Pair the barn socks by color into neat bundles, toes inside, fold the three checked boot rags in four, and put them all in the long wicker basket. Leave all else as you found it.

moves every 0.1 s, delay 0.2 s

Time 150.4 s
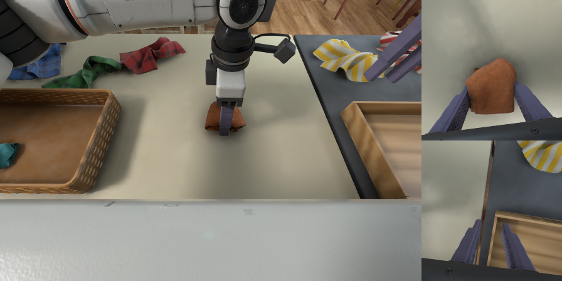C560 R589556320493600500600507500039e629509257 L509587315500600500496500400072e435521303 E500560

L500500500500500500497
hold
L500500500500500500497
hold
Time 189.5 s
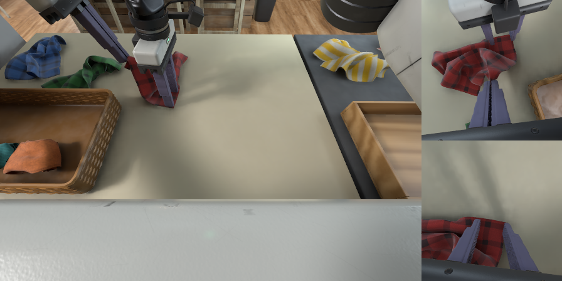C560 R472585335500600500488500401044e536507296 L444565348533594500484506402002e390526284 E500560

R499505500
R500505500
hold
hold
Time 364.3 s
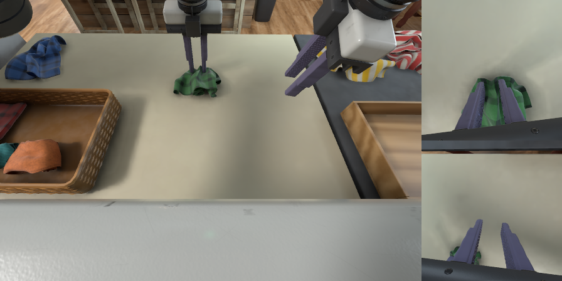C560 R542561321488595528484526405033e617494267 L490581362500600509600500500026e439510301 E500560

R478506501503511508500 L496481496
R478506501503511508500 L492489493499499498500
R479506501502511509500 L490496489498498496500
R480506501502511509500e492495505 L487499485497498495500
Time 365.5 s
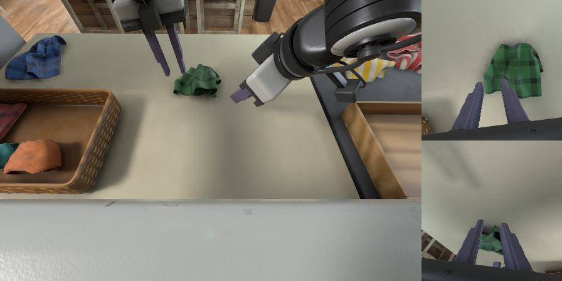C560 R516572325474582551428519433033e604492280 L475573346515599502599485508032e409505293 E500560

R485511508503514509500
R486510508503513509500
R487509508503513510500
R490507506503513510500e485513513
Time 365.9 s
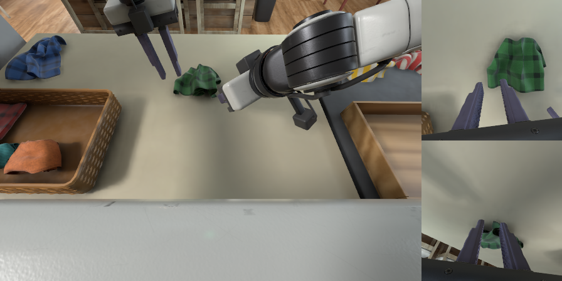C560 R510577329475576559414510450030e596497288 L473573344517599501598483509032e407506292 E500560

R493505504503513509500e486510511
R496503501502508506500
hold
hold
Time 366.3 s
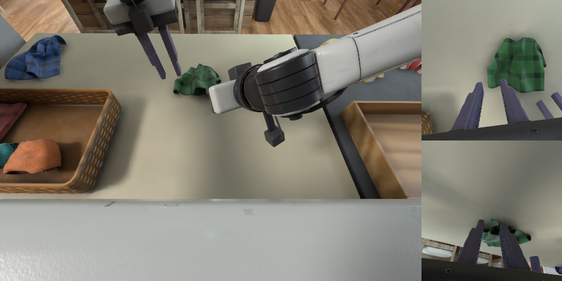C560 R506579331476571566406500466030e591502292 L473573344517599500598483509032e408505292 E500560

hold
R499503502502500500500 L500504500500500501500
R497505504504500501500 L501508499500500502500
R496507505505500502500 L502512498500500503500e506499503
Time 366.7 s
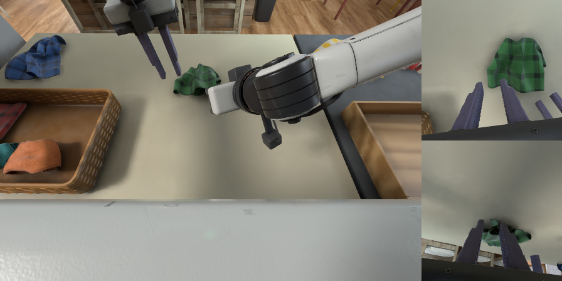C560 R506579331476570567406500466030e591503293 L473574344516599501598484509032e408506292 E500560

R496508506505500502500 L503514498500500503497e507499503
R496508506505500502500 L503514499500500503500
R495506507505500502500 L502515499500500503500
R495504509 L501513500
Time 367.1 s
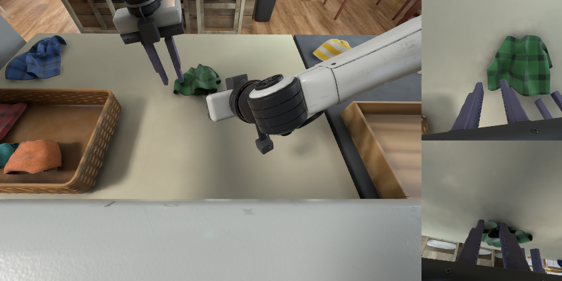C560 R504583333474564572406500466030e589508295 L474579343512599500599488509032e410506294 E500560

R495502512 L501512499
R496501512 L501511500
R496501510500500500494e497498501 L501509500500500500495
hold
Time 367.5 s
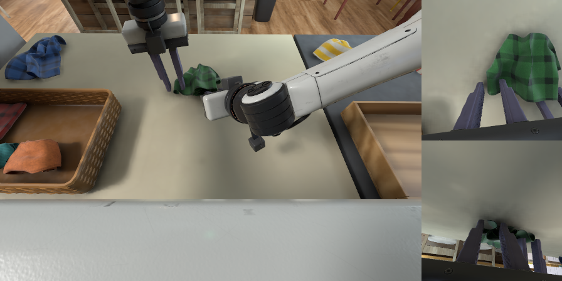C560 R502584338474562574406500466030e587510297 L475585343510599500599490509029e411508295 E500560

R500500502500500500488 L501501500500500500493
R500500500
R500500500500500500493 L502500500500500500494
hold
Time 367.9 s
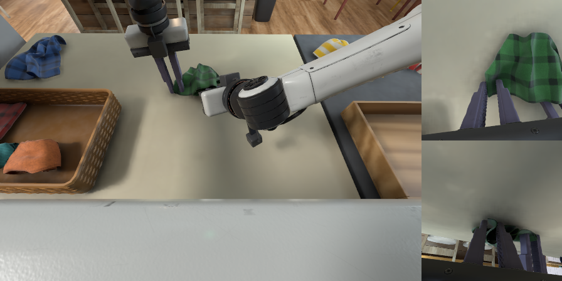C560 R501584340473562574406500466018e586509297 L475586343510600500599490509017e412509295 E500560

R500500500500500500495 L502500500500500500494
R500500500500500500495 L502501500500500500494
R500500500500500500495 L502501500
hold
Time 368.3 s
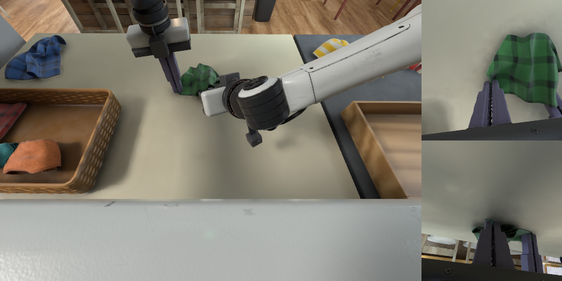C560 R501584339474562574406500466003e586509297 L476586343510600500599490509003e412509295 E500560

hold
hold
R501496501499495496500 L500496501502501498500
R502492503498491491500 L500491501504502497500
R504488504498490489500 L499487502505502496500
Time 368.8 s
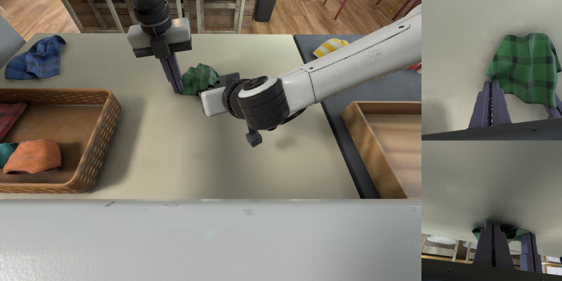C560 R501584339473562573406501465002e587508296 L476586343510599501599490509003e412509295 E500560

R504485504497490489500 L499485503505501496500
R505483505497490489500e503471487 L498482504505501496500
R505481506497489489500e501471486 L499480504505502496500
R506479506497489489500e501473485 L499479504504502496500
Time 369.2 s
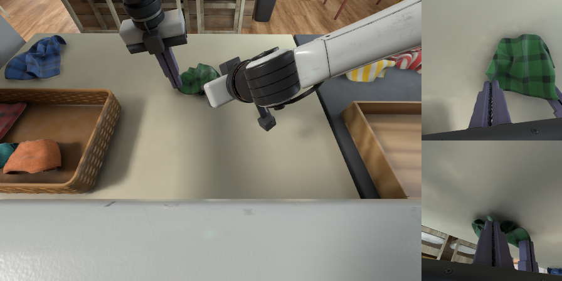C560 R503578341473569567414514451002e589497291 L476580344516598508598484505003e406507292 E500560

R506478506497490489500e501476486 L498478504504502497500
R506478507498490490500e499480487 L498477504505502497500
R505478507498490489500 L498477505505502496500
R505478507497489489500 L499477505505502496500
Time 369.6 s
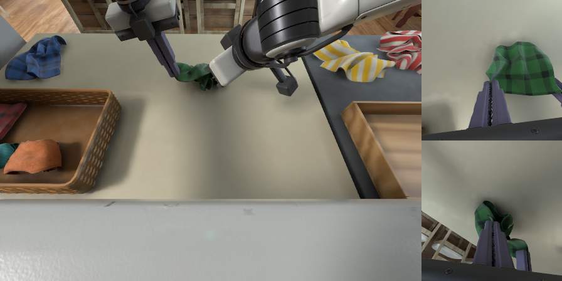C560 R505569344475576560426524438002e589487285 L475571346522597514598478501003e402504289 E500560

R505478507497489489500 L499478505504502496500e493494493
R505478508498490490500 L499477506504501497500e496492494
R504477509498491490500 L499475508504501497500e498492495
R503474510498491491500 L499473510503501497500
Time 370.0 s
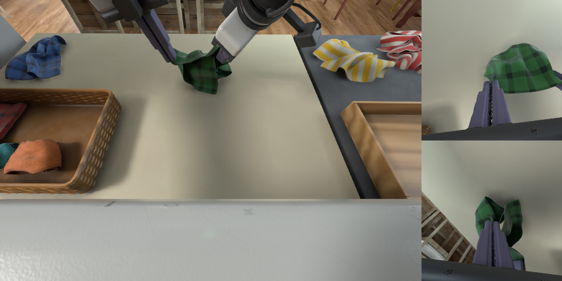C560 R508559347478582553441532426002e588483283 L475561348528594520596472496003e399502286 E500560

R504473512498491491500 L499472511503501497500
R504472513498491491500 L499471511503501498500
R504471513498491490500 L499470512504501498500
R504471513498491490500 L499471512504501497500
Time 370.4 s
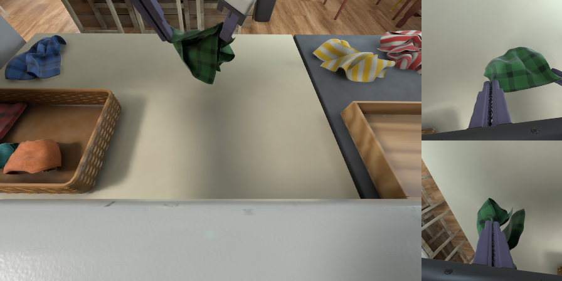C560 R509548352483586547456537418002e585482283 L474549353532592524595469493003e400499285 E500560

R504472513498491491500 L499471512504502497500
R503474512499491491500 L499472512503502498500e507491500
R504475512499491491500 L500474511503501498500
R503477511499491490500 L499477510504501497500
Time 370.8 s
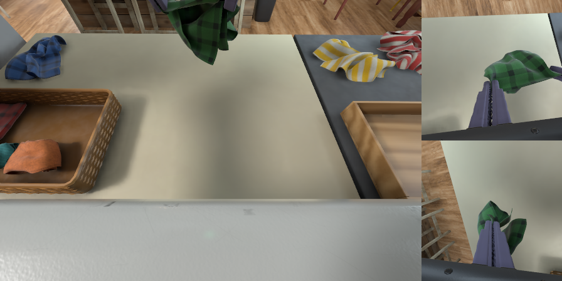C560 R511535358489590542473538412002e578480285 L474535358536589529593465489003e402496285 E500560

R503480510498491490500 L499480509504501497500
R502484508498491491500 L499483507504501497500
R502488506498492492500 L500487505503501498500
R501494503499495494500 L499493503502500499500
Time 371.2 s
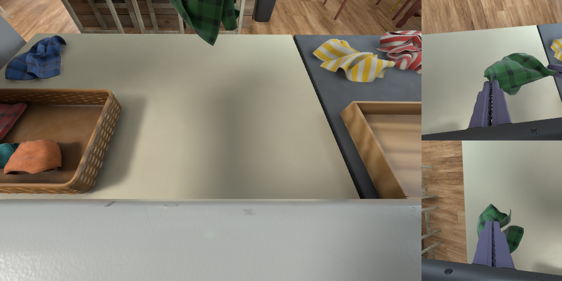C560 R512526362496592539492538408002e568480287 L474526362540586532592462486003e403494285 E500560

L500498501
hold
R501499500
hold
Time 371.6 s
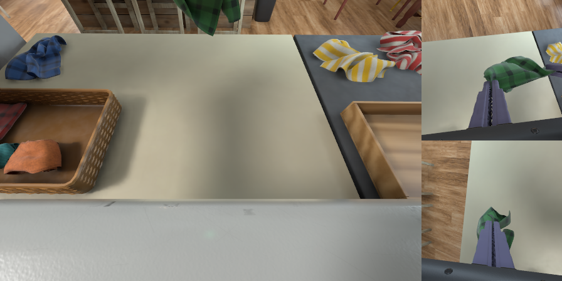C560 R512524363500593537500537407002e564480287 L473523363542584534591461485003e403494285 E500560

hold
hold
hold
hold
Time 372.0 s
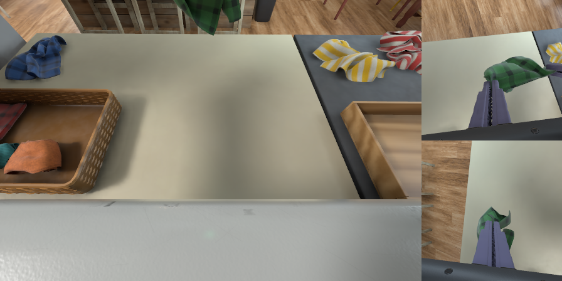C560 R513523363500593537500537407002e564480287 L473523363542584534591461485003e403494285 E500560

hold
hold
hold
hold
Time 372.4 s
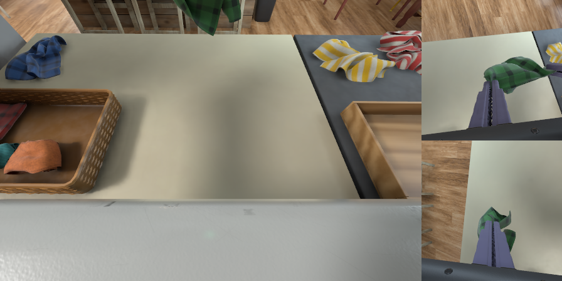C560 R513523363500593537500537407002e564480287 L473523363542584534591461485003e403494285 E500560

R500502494 L500502494
R500504487 L500504487
R500505480 L500505480
R500507475499500500500e515492491 L499507475e483500487
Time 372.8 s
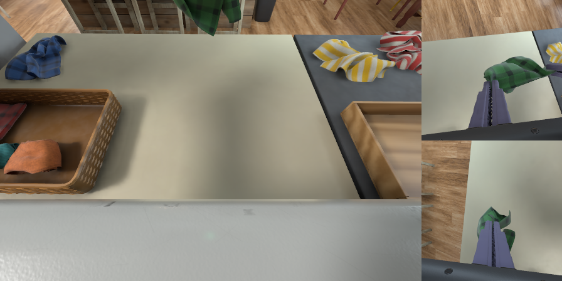C560 R513524361500593537500537407002e567479286 L474524361542584534591461485003e401495283 E500560

R500508471498500500500e516491489 L499508471e481500485
R500509468 L499509469e481502485
R501510467 L500510467e482503485
R501510466 L500511466e483504485
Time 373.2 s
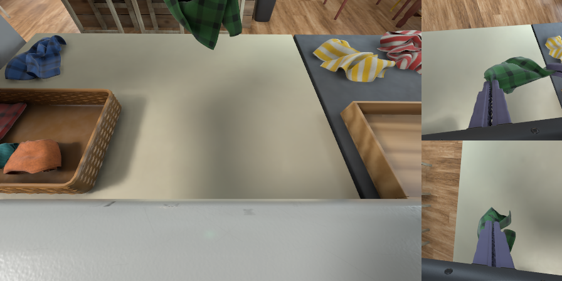C560 R513527350500593537500537407002e574476282 L473527350542584535591461485003e392495277 E500560

R500509466498500500500 L500510466e484504485
R500509467 L499509467499501500500e485504486
R500509470498500500500 L499509470e487503487
R500508474 L500508474
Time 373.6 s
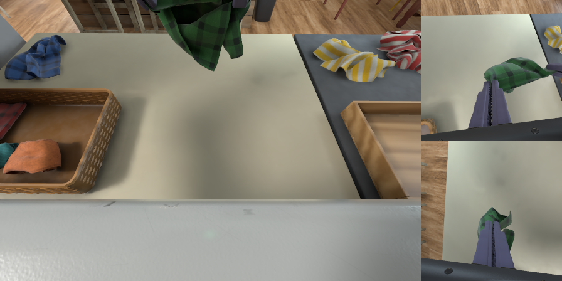C560 R513531335500593536500536407002e580473277 L473531335542584535591461485003e385497270 E500560

R501506479 L500507479
R501504484499500500500 L500505484
R500503491 L500502491
hold
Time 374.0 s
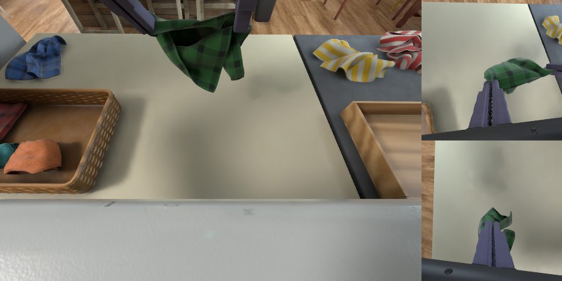C560 R513535325500594535500535406002e583472274 L473535325542584535591461484003e381498266 E500560

hold
hold
hold
hold
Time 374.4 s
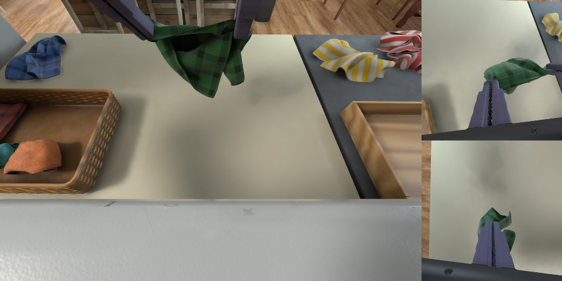C560 R513535323500594534499534406002e584472274 L474535323542584534591461484003e381498266 E500560

hold
hold
hold
hold
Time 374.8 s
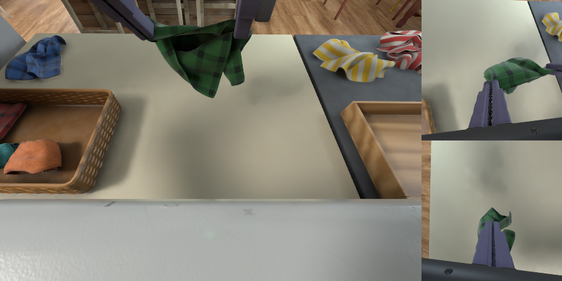C560 R513535323500594534499534406002e583472274 L474535323542584534591461484003e381498266 E500560

hold
hold
hold
hold
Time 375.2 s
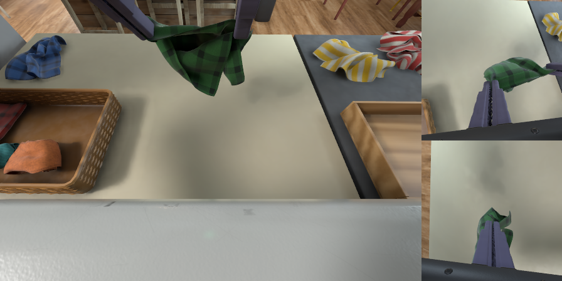C560 R513535323500594534500534406002e583472274 L474535323542584534591461484003e381498266 E500560

hold
hold
hold
R500503508502500500500 L499504508
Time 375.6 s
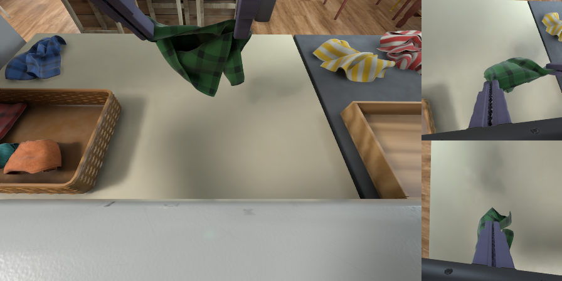C560 R513535323500594534500534406002e583472274 L474535323542584534591461484003e381498266 E500560

R500506517503500500500 L499507517
R500510526504500500500 L500511526
R501513531505500500500 L500513531
R501515535505499500500 L500514535e510503514
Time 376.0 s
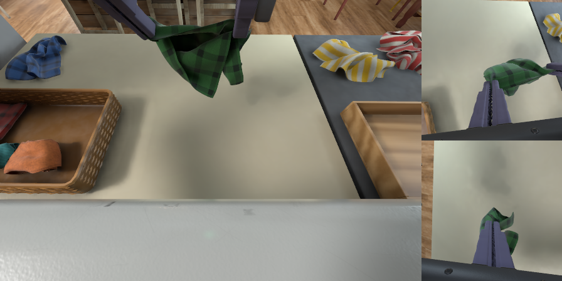C560 R513537328500593537499537407002e583473277 L473537328542584534591461484003e383499269 E500560

R500516537505499500500 L500515537
R500517536505500500500e493509511 L500517536
R500517533506500500500e493508509 L499518533
R500517527506500500500e495508508 L499518527
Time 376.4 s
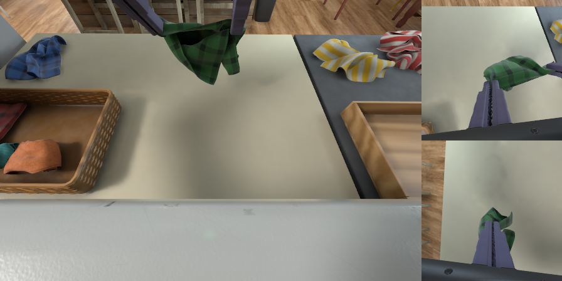C560 R513544343500590543500543410002e580478282 L473543343542584533591461484003e388502276 E500560

R501518520505500500500 L500518520
R501520509506500500500 L500520509
R499522499508500500500 L500522499
R499524493508500500500 L500524493
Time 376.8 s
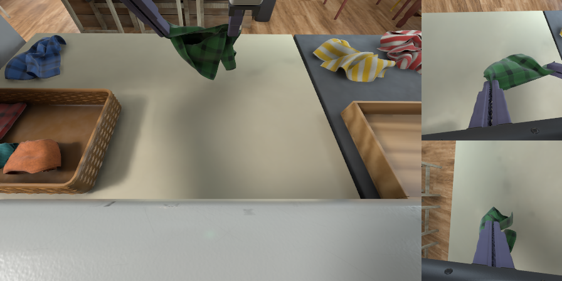C560 R513552354500587550500550413002e578481285 L473551354542584534591461484003e390505280 E500560

R499525492508499500500 L500525492
R499525491508499500500 L501525492e494506497
R499524490507500500500 L501524490e495504497
R499523488507500500500 L500522488
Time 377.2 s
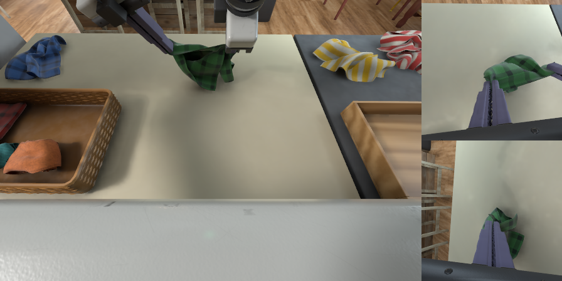C560 R513563351500580560500560420002e578481286 L473562351542584534591461484003e388509280 E500560

R498522486507500500500 L500521486
R498520484506500500500 L501520485
R499520483506500500500e486505506 L501520483
R499520484507500500500e483507507 L500519483
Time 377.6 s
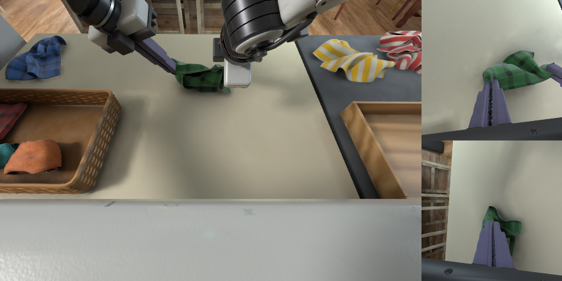C560 R512573346500573569500569427002e574483288 L474572346542584534591461484003e385512278 E500560

R499518485507500500500 L500516484
R499514487507501500500 L501513487
R499510490506501500500 L501511490
R500506495504500500500 L500506495
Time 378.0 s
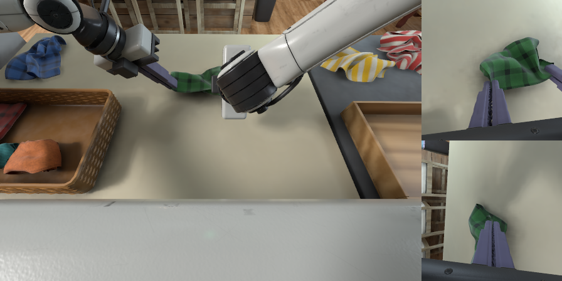C560 R512581339500565576500576435002e567487292 L474580339542584534591461484003e383515276 E500560

R500502498501500500510
R500500500500500500507
R500499500500500500513
R500499500 L500500500
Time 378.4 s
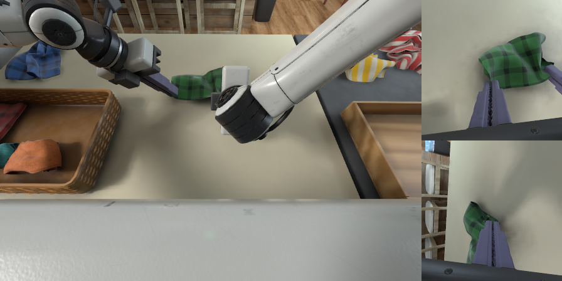C560 R511583337500562579499579438002e564489293 L474582337542584534591461484003e382515276 E500560

hold
R500499500
hold
hold
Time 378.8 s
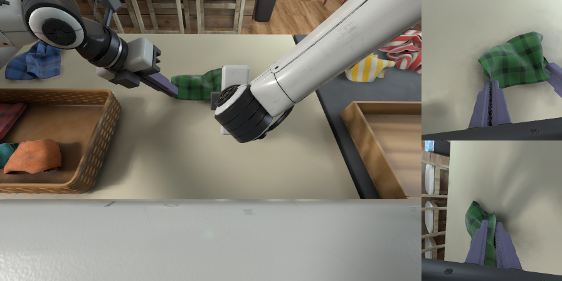C560 R512582337500562579499579438015e564488293 L474582337542584534591461484003e382515276 E500560

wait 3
R502499499
R504498498
R505497497
R504497497
R502499498
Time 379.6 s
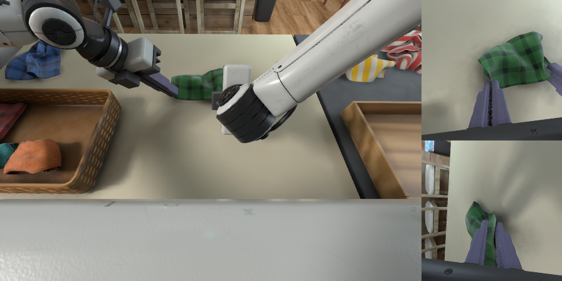C560 R513582336500562579499579438015e566488292 L474582337542584534591461484003e382515276 E500560

hold
hold
R500500500500500500494
hold
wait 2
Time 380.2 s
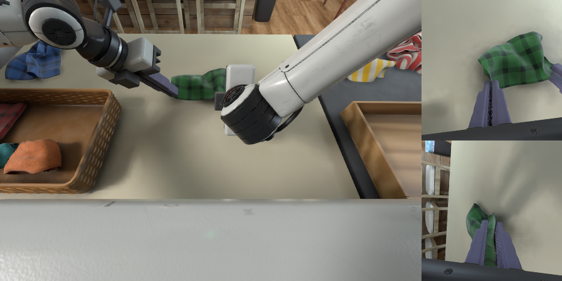C560 R513581336500562579499579438015e566487292 L474582337542584534591461484003e382515276 E500560

R500500500500500500492
hold
hold
hold
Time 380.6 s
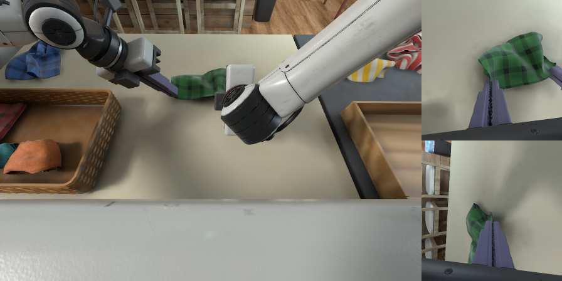C560 R513581335500562579499579438002e566487292 L474582337542584534591461484003e382515276 E500560

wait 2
R501495501497500500500 L500494500
R501489502493500500500 L500489501
R500484502492500500500 L500483502e500492498
R500481502492500500500 L499480502e501489498
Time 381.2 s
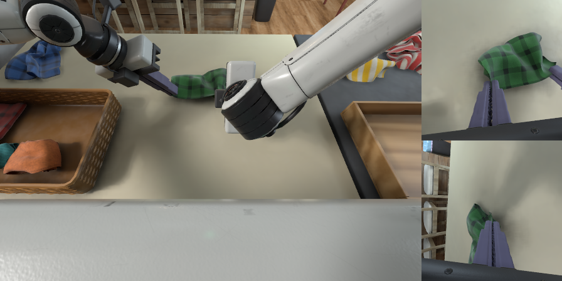C560 R514579336500565576499576435002e570485290 L474580337542584534591461484003e382514275 E500560

R501477503492500500500 L499476502
R500474503492500500500e514485484 L500474502
R500473503492500500500e513487484 L500473503
R500473503492500500500e513491488 L499472503
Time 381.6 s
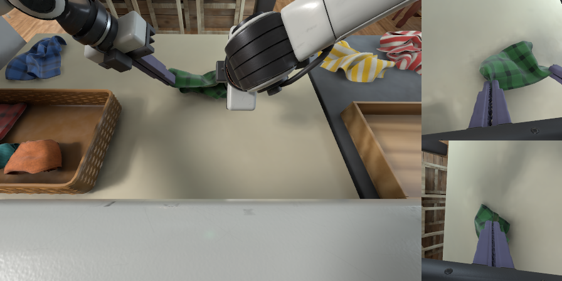C560 R514569337500574567500567426002e576479284 L474570338542584534591461484003e383510274 E500560

R501473504492500500500e512494491 L500471503
R501473504493500500500 L500472503
R501472504493500500500 L500471503
R500469504494500500500 L499469504
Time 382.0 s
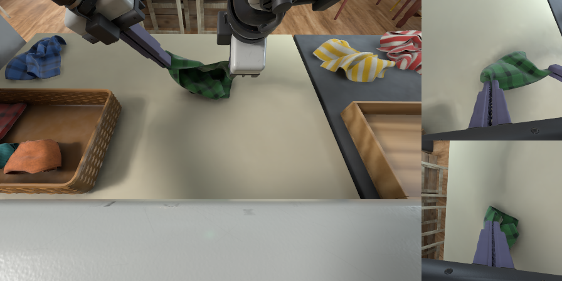C560 R514557339500581558500558419002e581475279 L474557339542584534591461484003e384506274 E500560

R501467505494500500500 L499466504
R501465505494500500500 L499465504e506485499
R501464505494500500500 L500465504
R500465505494500500500 L499465504
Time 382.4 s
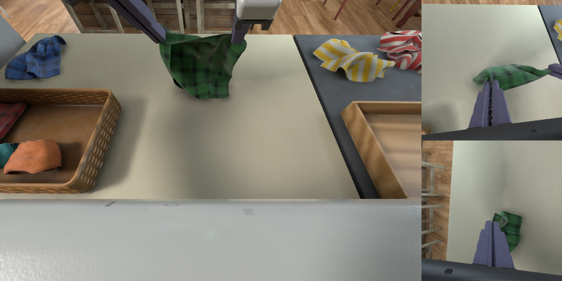C560 R514543340500587550500550413002e583474278 L473542341542584534591461484003e386501274 E500560

R500468505495500499500 L499468504
R501471504495500499500 L499471504
R501476503494500500500 L500476503
R500483503494500500500 L499482502
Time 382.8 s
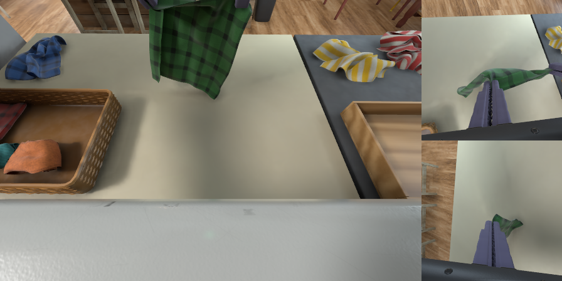C560 R514528342500591542500542409002e580473277 L473528342542584534591461484003e390496275 E500560

R500491502 L500491501
hold
L500500500
hold
